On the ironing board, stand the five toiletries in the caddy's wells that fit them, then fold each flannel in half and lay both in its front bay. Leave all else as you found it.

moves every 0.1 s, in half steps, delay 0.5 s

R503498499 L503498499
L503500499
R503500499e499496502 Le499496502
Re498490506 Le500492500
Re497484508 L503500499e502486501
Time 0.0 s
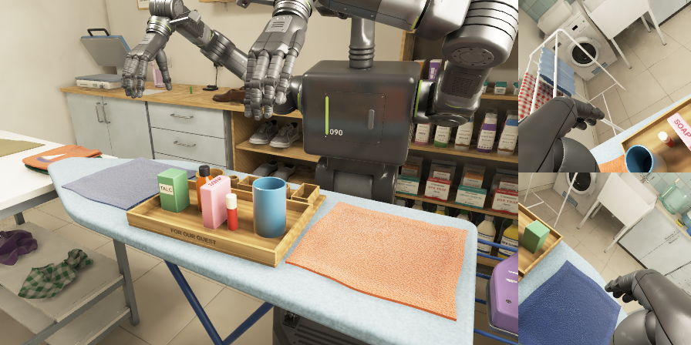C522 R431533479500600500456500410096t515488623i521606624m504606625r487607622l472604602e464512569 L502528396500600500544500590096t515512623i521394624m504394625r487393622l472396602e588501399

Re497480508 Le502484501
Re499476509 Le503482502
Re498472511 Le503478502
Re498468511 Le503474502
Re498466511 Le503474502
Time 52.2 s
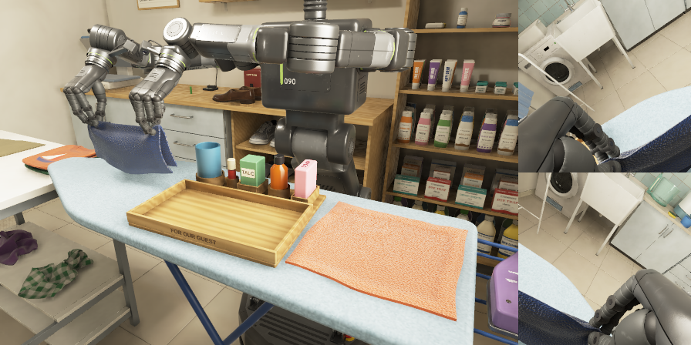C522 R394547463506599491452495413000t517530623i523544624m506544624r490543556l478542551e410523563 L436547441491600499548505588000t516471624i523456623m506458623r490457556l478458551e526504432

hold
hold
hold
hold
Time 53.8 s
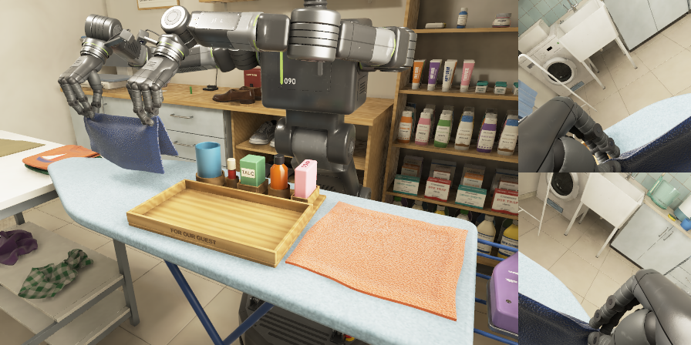C522 R394544462506599491452495413000t517530623i523544624m506544624r490543556l478542551e410523562 L436544440491600499547505588000t516471624i523456623m506458623r490457556l478458551e526503432

hold
hold
hold
hold
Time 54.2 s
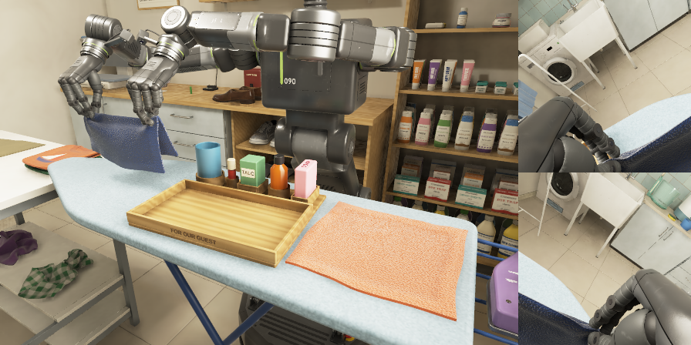C522 R394544462506599491452495413000t517530623i523544624m506544624r490543556l478542551e410523562 L436544440491600499547505588000t516471624i523456623m506458623r490457556l478458551e526503432

hold
hold
R515498494 L515496494
R530498487501498503500 L530496487
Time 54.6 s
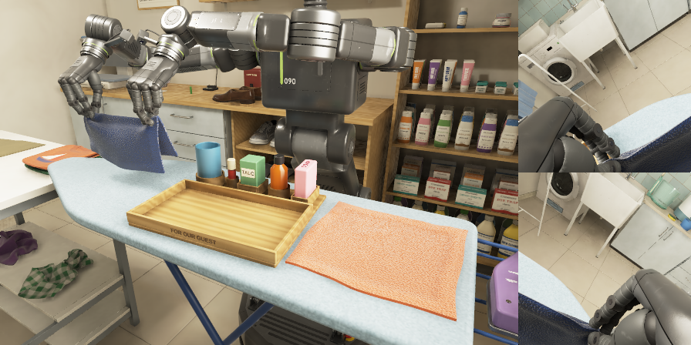C522 R394544462506599491452495413000t517530623i523544624m506544624r490543556l478542551e410523562 L436544440491600499547505588000t516471624i523456623m506458623r490457556l478458551e526503432

R556498474 L557498472
R579498462 L582498461
R598498452500498500500 L600498453500498500500e579498437
R607500448e495524431 L608498451e588494437
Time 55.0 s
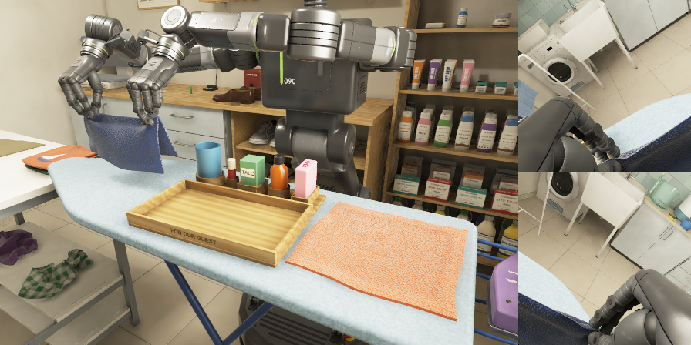C522 R394544462506599491452495413000t517530623i523544624m506544624r490543556l478542551e410523561 L436544440491600499547505588000t516471624i523456623m506458623r490457556l478458551e527503431

R610500447500498500500 L609498449e596496444
R610498447 L609498449499498497500
R607500448500498500500 L611500450
R607498448500496500500 L610498452
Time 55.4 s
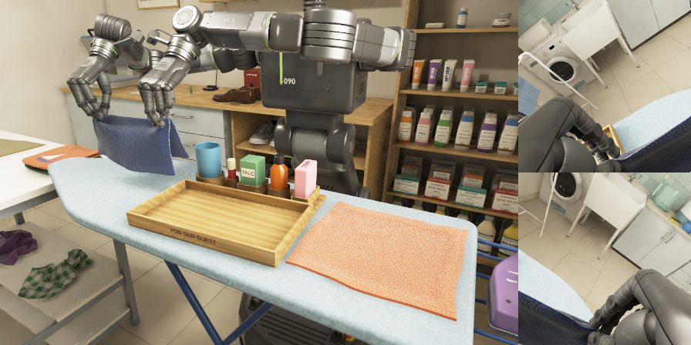C522 R405544457505600491453495412000t517530623i523544624m506544624r490543556l478542551e409527553 L447544434491600499547505588000t516471624i523456623m506458623r490457556l478458551e539503421

R600498453 L601496456500498500500e603500473
R593498458 L592498460
R581500466 L582498464
R575500469 L576498467
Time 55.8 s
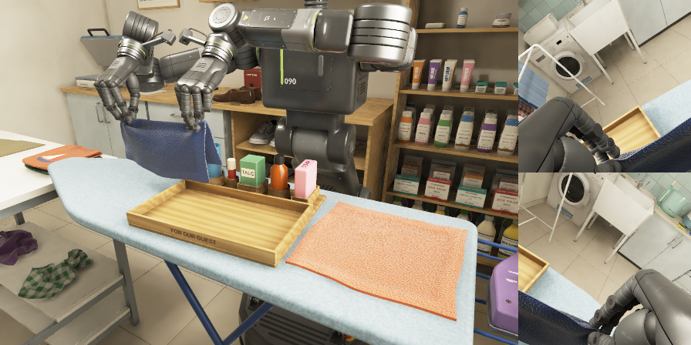C522 R427545446505600491454495412000t517530623i523544624m506544624r490543556l478542551e409532535 L469545424491600498546506589000t516471624i523456623m506458623r490457556l478458551e559503410

R574498471 L573498468
R571500471 L571500471
R560510474e527502448 L560510474
R544524479e520508468 L544524479
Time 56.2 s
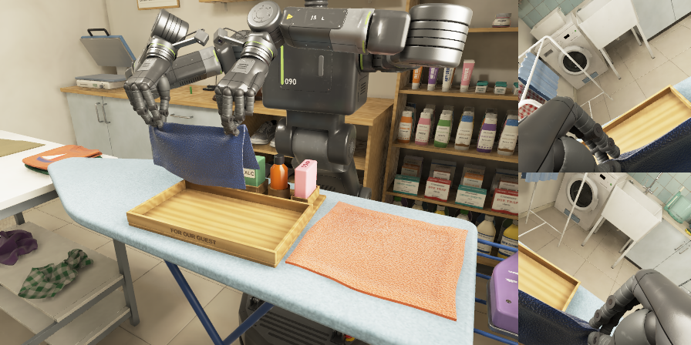C522 R446545436505600492455495411000t517530623i523544624m506543624r490543556l478542551e413535517 L488545415491600498545506589000t516471624i523456623m506458623r490457556l478458551e579504406

R519540483e512518491 L520540481
R499552481e506526506 L500550479
R485552473 L485552473
R479548468 L482548467
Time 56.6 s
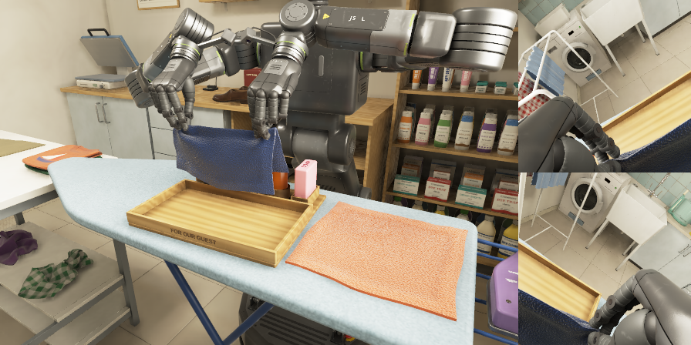C522 R460546430505600492455495411000t517530623i523544624m506543624r490543556l478542551e419536504 L502545408491600498545506589000t516471624i523456623m506458623r490457556l478458551e594506406

R479542463499500502500 L481542464e489516499
R480542461 L480540461
R481540460 L480538459
R479538460 L480540459
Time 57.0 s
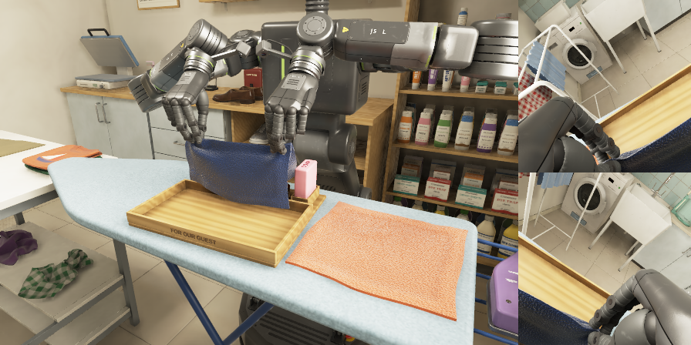C522 R463554425505600492455495411000t517530623i523544624m506543624r490543556l478542551e421540503 L506553404491600498545505589000t516471624i523456623m506458623r490457556l478458551e598512406

R479540460 L480540459
R479542460 L480542461
R481544464 L481542464
R482544467 L484544468
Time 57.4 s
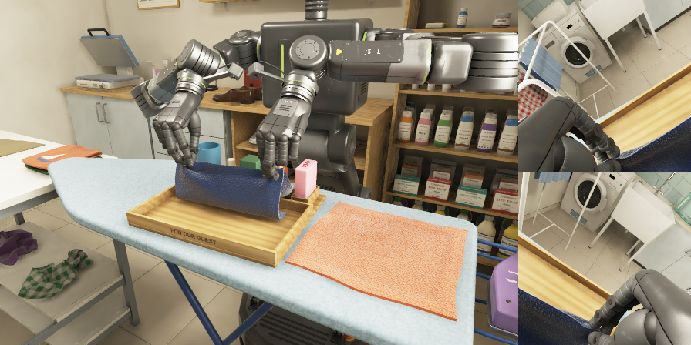C522 R459563418505600492455495411000t517530623i523544624m506543624r490543556l478542551e423543503 L502562396491600499545505589000t516471624i523456623m506458623r490457556l478458551e595515405

R486538476 L487538474e484514500
R491528483t503536484i494486492m498486490 L492530482t504462484m498513491
R494516490t501528490i497494497m499494495r500499502l500499501 L497516489t503470489i497506496m499504495r500501502l500501501
Rt499510498i500508501m500511500r500499504l501499503 L497506496t500489498i501490502m501488501r500501503l501501503
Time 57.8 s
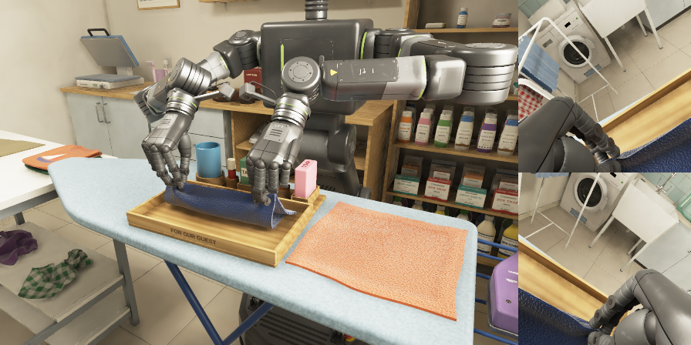C522 R455572409505600492455495411000t517530623i523544624m506543624r490543556l478542551e425546501 L497571387492600499545505589000t516471624i523456623m506458623r490457556l478458551e592520405

Rt498497500i502521502m501517501r500496507l501498507 Lt499502500i503479502m500480502r500502508l501503506
R499500502t498494501i501518501m501520501r500498507l501498506 Lt498506501i500485500m499480502r500502507l501502507
Rt498491501i499516499m501516501r500499505 Lt498509501i499485499m498484501
Rt499495501i499506500m500508501r500501503l500500502 Lt499504501i499494500m499494501r500500502l500500502
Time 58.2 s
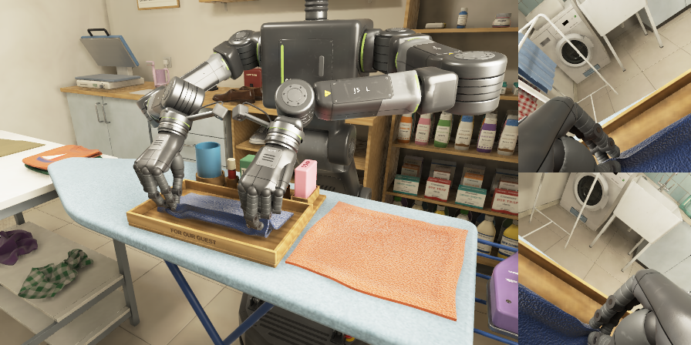C522 R452579404505600492455495411000t517530623i523545624m506544624r490543556l478542551e427549500 L495579382491600499545505589000t516471624i523456624m506457623r490457556l478458551e589523405

Rt500498500i500502500m500501500r500500502 Lt500501500m500499500r500500502l500500501
Rm500499500l500500501
R501498503i500499500m500499500 Li500501500
R500498504 L501496503
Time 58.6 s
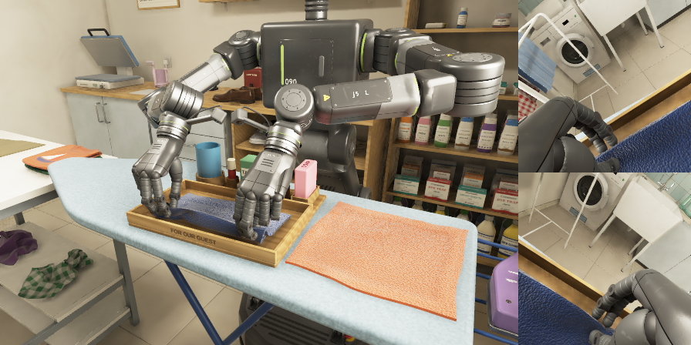C522 R452580404504600492455495411021t515529624i524564626m506564624r490540564l479539558e427549500 L495579382491600498545505589021t515472624i524437625m507435625r490459564l479461558e589523405

Rt500500501
hold
hold
hold
Rt500500499
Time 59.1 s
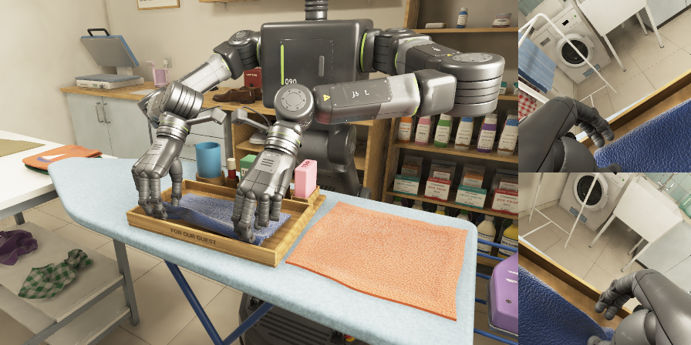C522 R452580404504600492455494411027t515526624i524568625m507567625r490540566l479539560e427549500 L495579382491600498545505589026t515474624i523432625m506432625r490460566l479461560e589523405

R502492501t499494499i500505500m500505500 L499492502t500506500i500494500m500495500
R502480501t499487499i500511500m500511500 L499482502t500512500i500488500m500489500
R506464501t500487500i500511500m500511500e496480491 L503466502t500511500i500489500m500489500
R515448502t500493500e497474485 L512450502
R538450501e508478474 L537450500
R572466499498502499500 L567466499502502501500
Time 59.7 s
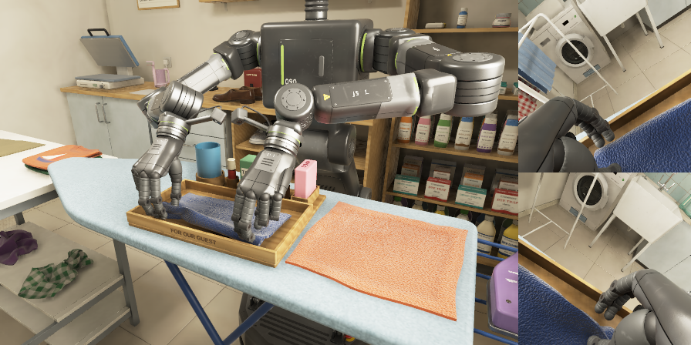C522 R452580404504600492455495411027t515526624i524568625m507567625r490540566l479539560e427549500 L495579382491600498545505589027t515474624i523433625m506432625r490460566l479461560e589523405

R600484497 L594484496502504501500
R615494496501504498500 L607494494501504503500
R617496497501504498500 L611498494501504503500
R614496498e561504445 L610500496503504504500e609492539
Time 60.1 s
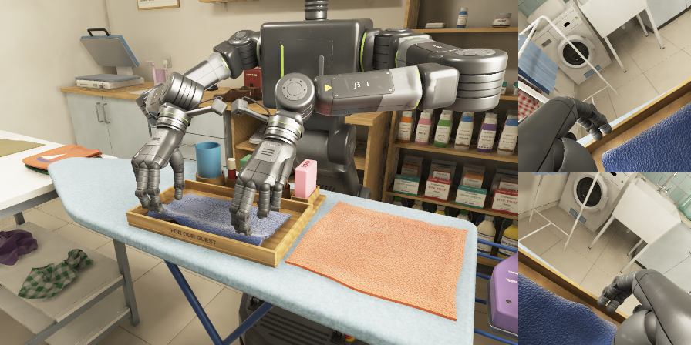C522 R454573404504600491455494411051t515514624i524579625m507579625r490540566l479539560e427545498 L496572382491600498545506589050t515485624i523421625m506420625r490460566l479461560e592519405

R614496498498504499500e565502445 L608498496
R614496498498504499500e572500446 L608498496502502501500
R614498498499504497500e577502449 L609500495502504501500
R611498494499504497500e580496451 L608502492501504503500
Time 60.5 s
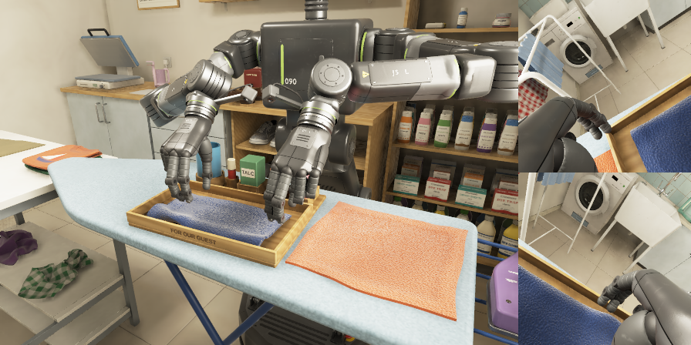C522 R473570403505599491453495412051t515513624i524580625m507579625r490540566l479539560e436547488 L514569381490599499547506588051t515486624i523420625m506420625r490460566l479461560e613518409

R612502489e577474449 L607504485501504503500
R611506482500504500500e573448447 L605508477502504501500
R602510477500504500500e572436449 L597512470502504501500
R592514471500504500500e576440455 L585514467500504500500
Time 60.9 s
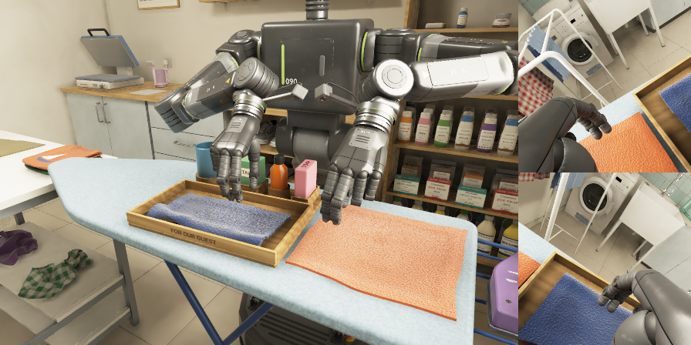C522 R496570402506599490451494413051t515513624i524580625m507579625r490540566l479539560e450547477 L536569380488599500548506587051t515486624i523420625m506420625r490460566l479461560e633516420

R572512474498504499500e566452468 L565510470
R548508481e550468480 L542506478498502499500
R524502490e528482491 L522502489
L508500498
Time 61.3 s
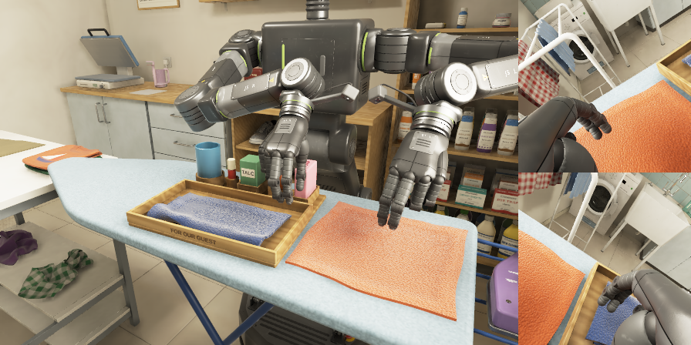C522 R519571399506599490448495415051t515513624i524580625m507579625r490540566l479539560e465539467 L558571376487599502551506586051t515486624i523420625m506420625r490460566l479461560e647515432

R501498503
hold
hold
hold
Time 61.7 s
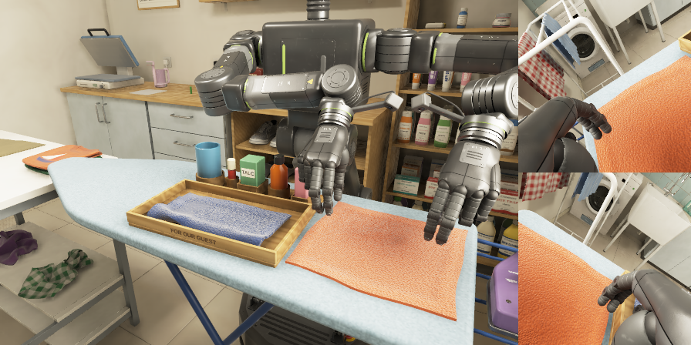C522 R532573394506599490446494416051t515513624i524580625m507579625r490540566l479539560e475532462 L570573370486599501553506585051t515486624i523420625m506420625r490460566l479461560e651515437

hold
L496498503
L495498504
R497498501
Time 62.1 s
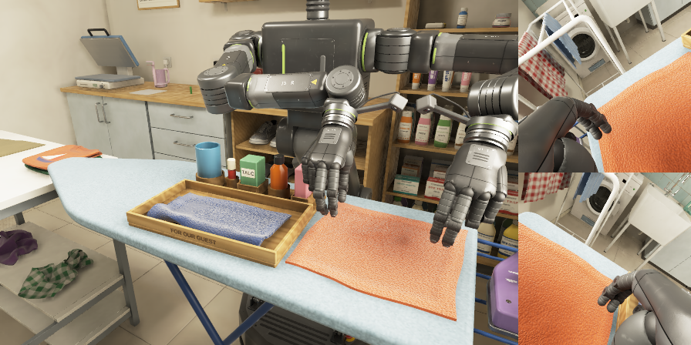C522 R533574394506599490447494416051t515513624i524580625m507579625r490540566l479539560e475532462 L570574370487599501552506585051t515486624i523420625m506420625r490460566l479461560e651515437

hold
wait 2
R498506503 L499506502
R498516503 L499516502
R497532501 L497532501502502501500
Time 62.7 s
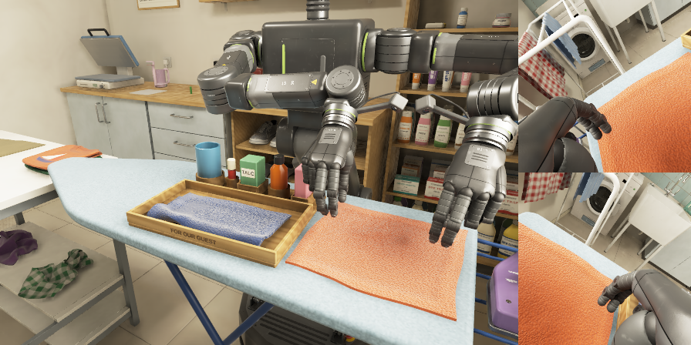C522 R533574394506599490447494416051t515513624i524580625m507579625r490540566l479539560e475532462 L570574370487599501552506585051t515486624i523420625m506420625r490460566l479461560e651515437

R497542498 L498542499
R498542499 L500542500
R499534502 L499534502
R499524502500500500500 L499524502
R498518503 L499516502
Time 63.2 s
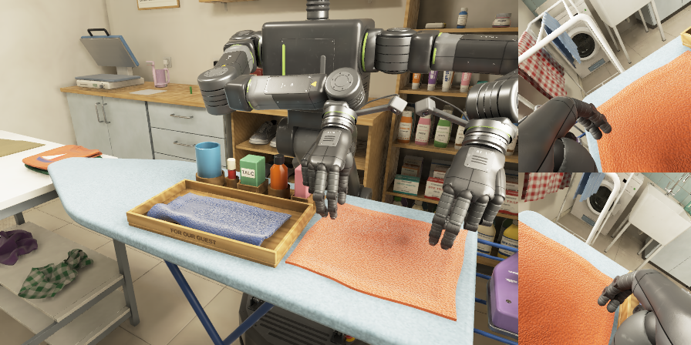C522 R532576394506599490447495416051t515513624i524580625m507579625r490540566l479539560e475534463 L570576370487599501553506585051t515486624i523420625m506420625r490460566l479461560e651515436

R498508503 L499508502
L499508502501500498500
L499508502
Rt500503501i500497500m500498501 Lt501497500i500503500m500503500
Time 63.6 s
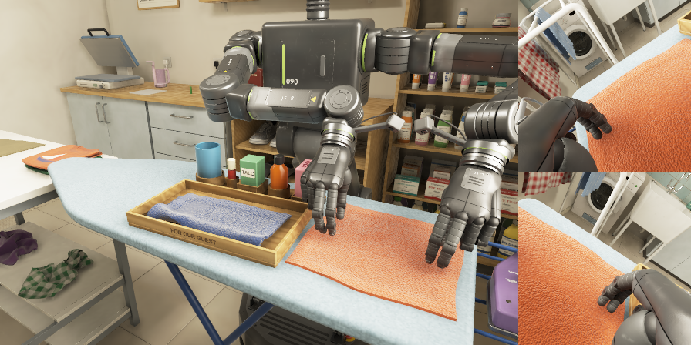C522 R532584393506599490447495416051t515513624i524580625m507579625r490540566l479539560e476537464 L570584369486599502553505584051t515486624i523420625m506420625r490460566l479461560e649517435

Rt500505500i500495500m500496500 Lt500495500i500505500m500505500
Ri500495500m500495500 Li500505500
Rt500505500i500495500m500494500 Li500505500m500505500
Ri500495500m500495500 Lt501495500i500505500m500505500
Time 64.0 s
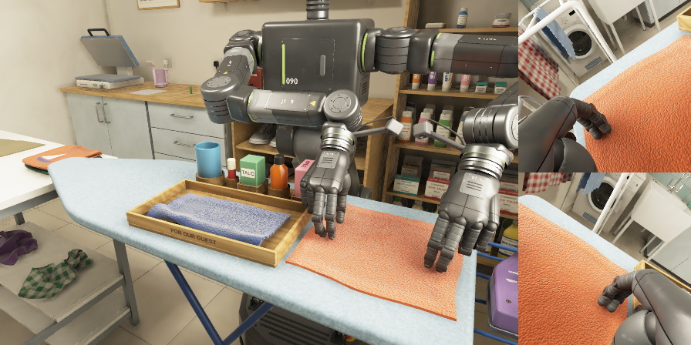C522 R532585393506599490447495416050t515514624i524580625m507580625r490540566l479539560e476538464 L570585369487599502553505584051t515486624i523420625m506420625r490460566l479461560e649517434

Ri500495500m500495500 Li500505500m500505500
Rt500505500i500495500m500494500 Lt501500500i500505500m500505500
Ri500495500m500494500 Li500505500m500505500
Rt500506500i500495500m500494500 Li500505500m500505500
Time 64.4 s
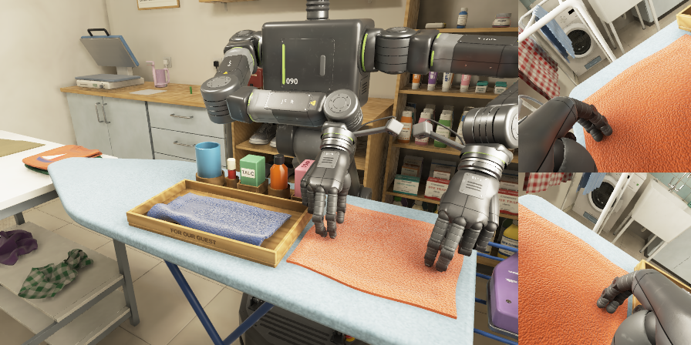C522 R533585394506599490447495416045t515516624i524575625m507576625r490540566l479539560e476538464 L570585370487599503553505584046t514485624i523425625m506424625r490460566l479461560e649517434

Rt500501500i500495500m500494500 Li500505500m500506500
Ri500495500m500494499 Li500505500m500506500
Ri500495500m499493499 Li500505500m500506499
Ri500495500m499494499 Li500505500m500507499
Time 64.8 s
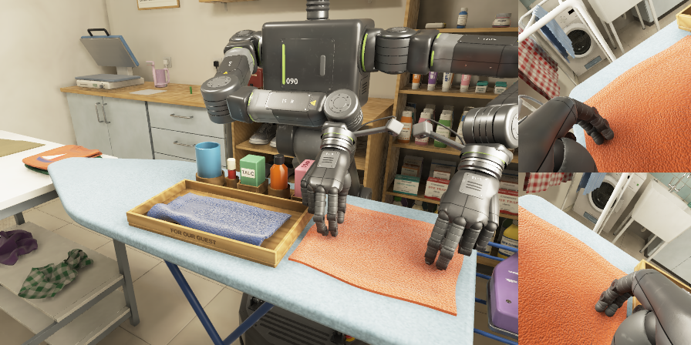C522 R533585394507599490447495416039t515516624i524568625m507571626r490540566l479539560e476538464 L570585370487599503553505584040t514485624i523432625m506429626r490460566l479461560e649517434

Ri500495500m500494500 Li500505500
Ri500494500m500495500 Li500506500m500505500
Ri500494500m500495500 Li500506500m500505500
Ri500494500m500494500 Li500506500m500505500
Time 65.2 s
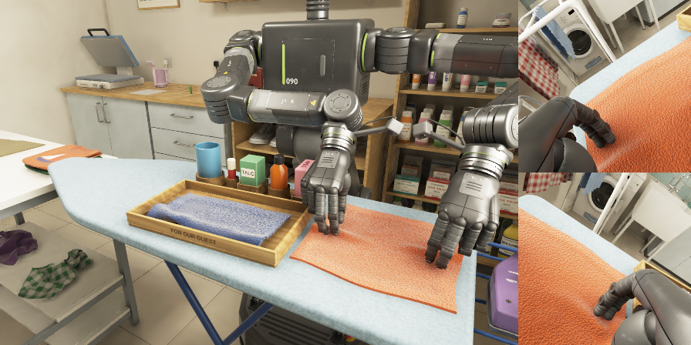C522 R532585393506599490447495416034t515515624i524562626m507566626r490540566l479539560e476538464 L570585369487599502553505584035t514486624i523438626m507434626r490460566l479461560e649517434

R497508501i500493499m500494500 Li500506499m500506499
Ri499493498m500493499 Li500506498m500506499
Rt500514499i498494498m499495498r500500499 Lm500506500
Rt502530494i496489495m499489494r500500497l500500498 Lm499505500
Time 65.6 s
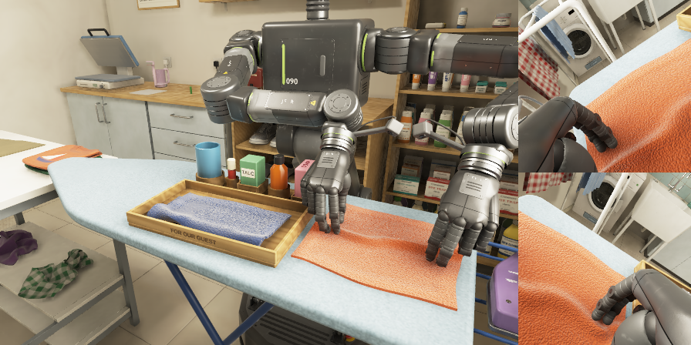C522 R532585393506599490447495416028t515515624i524555626m506560626r490540566l479539560e476538464 L570585369487599502553505584029t514486624i524445626m507440626r490460566l479461560e649517434

Rt504543487i494484492m498484491 Lm499506499
Rt504540484i494484491m499484491r500500497l501500497 Lt500493500i500497501m499502499
Rr500500497 Lt501478497i498504499m499508496r500500498l500500499
Rt503537484i494485492m498487493r500500497l501501498 Lt503464491i496512495m499514492r500500497l501500497
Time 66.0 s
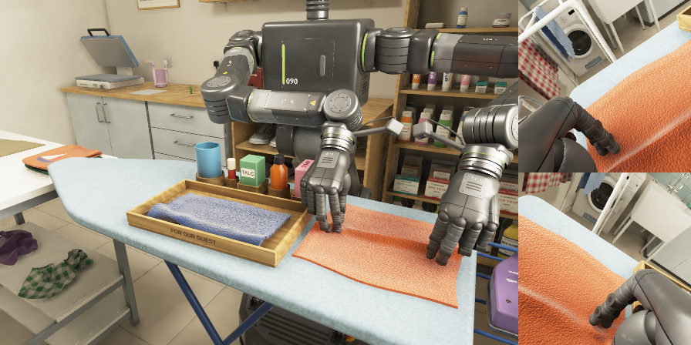C522 R532585393506599490447495416023t515514625i524548625m507554626r490540566l479539560e476538464 L570585369487599502553505584022t514486624i524453624m507446625r490460566l479461560e649517434

Rt504538484m499487493r500500497l500500498 Lt504457485i494518491m498518489r500500497
Rm499486493r500500497l500500498 Lt503466486i495515491m499515491r500500497l501499497
Rt504539483m498485492l500500498 Lt503465485m499514492r500500497
Rt504540482r500501498l500501498 Lt503465485m498514492r500500497l500500498
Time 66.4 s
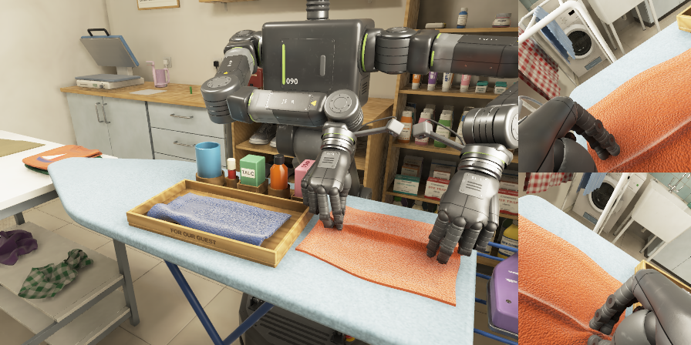C522 R533585393506599490447495416003t516527623i523544624m506545621r490540563l479539557e476538464 L570585369487599502553505584020t515485624i524452625m506449625r490460566l479461560e649517434

Rl500501498 Lt503465485i494515492r500500497l500500498
Rm498486491r499501498 L500504500t503464484l500499498
Rt504541482r499501499l500501499 Lr500499497l500499498
Rl500501499 Lt503463484l500499498
